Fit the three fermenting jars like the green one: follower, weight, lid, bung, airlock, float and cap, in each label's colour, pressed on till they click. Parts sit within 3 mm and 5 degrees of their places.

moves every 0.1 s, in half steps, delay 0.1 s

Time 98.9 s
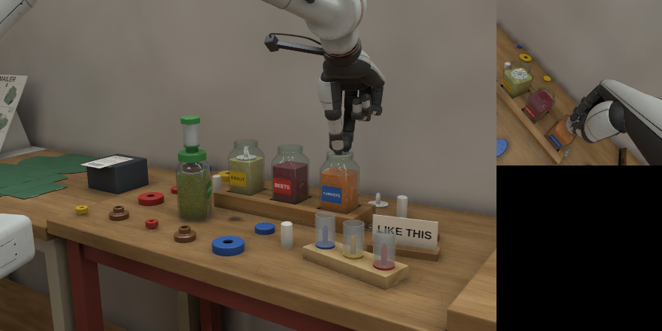C515 R541567516501600507534493594000t521554677i534575679m509574678r486558587l469557580e437474456

R497498499
Rl501500499
Rt500501499i500500499m500501499r500500501l501500501
Rt500498500i500507501m500506500r500500503l500500502
Rt500495500i501512501m500509500r500499506
Ri500509500m500508500r500499504l500500502
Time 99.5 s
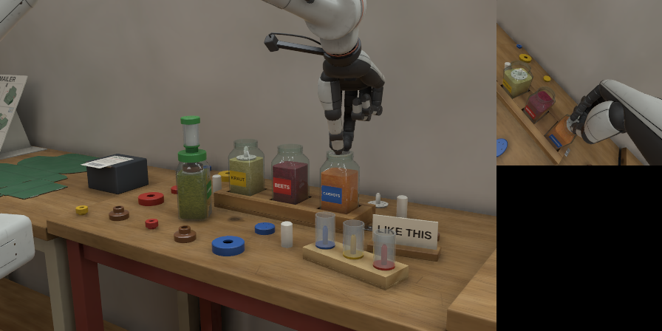C515 R541567516501600507534493594003t521554677i534578679m509578678r486558589l469557581e437474456

Ri500503498m500505500r500500503l500500502
Rm500501500r500500502
Rl501499502
R498496501500502500500t500496500i500502500m500502500
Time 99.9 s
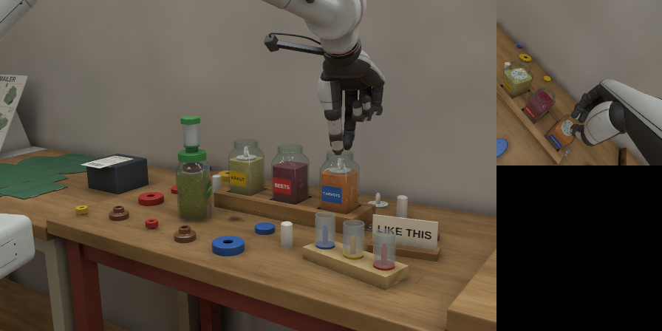C515 R541567516501600507534493594012t521550677i534584677m509584678r486557594l469557583e437474456

R501482502500510500500t500493500i500504501m500504500
R505468507502520499500t500495500m500504500
R510470513502528499500
R515482520500534500500i500501500
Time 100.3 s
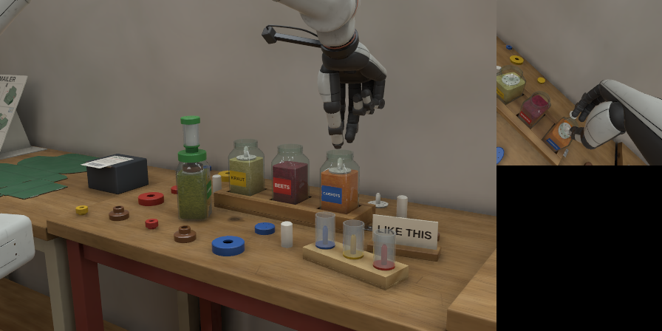C515 R543563517502600507544493589022t521544677i534587678m509587678r486557594l470556584e435472456

R519492525498536501500
R522496528499536498500
R524500527499534496500
R522504528499534498500
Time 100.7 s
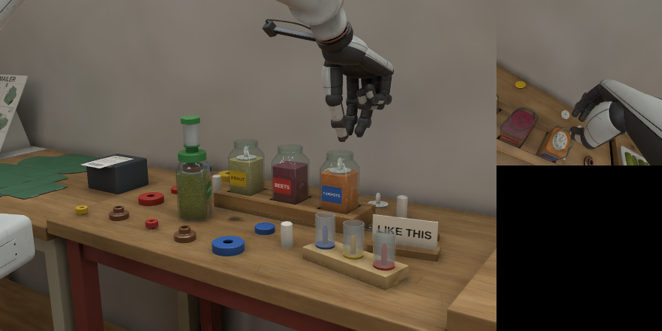C515 R547562522503600506567494574022t521544677i534588678m509588678r486557594l470556584e433471459

R523508530501534497500
R525512529499534496500
R523516532499536496500
R523518532499536498500
